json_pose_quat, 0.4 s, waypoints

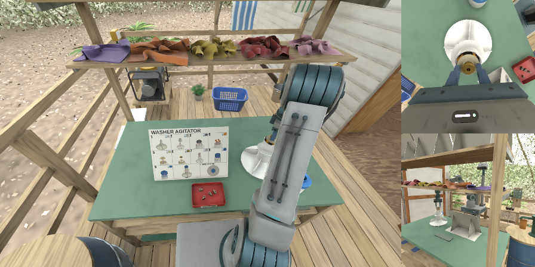R 532 -265 246, 0 1 -100, -82 58 0, 39. Base. Camera 5 145 825, 70 -4 -71, -6 -100 0
{"arm": {"position": [0.532, -0.265, 0.246], "rotation": [0.001, -0.459, 0.888, 0.003], "gripper": 0.039}, "base": [0.000, 0.000, 0.000]}

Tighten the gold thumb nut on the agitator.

{"arm": {"position": [0.531, -0.265, 0.245], "rotation": [0.002, -0.735, 0.678, 0.002]}}
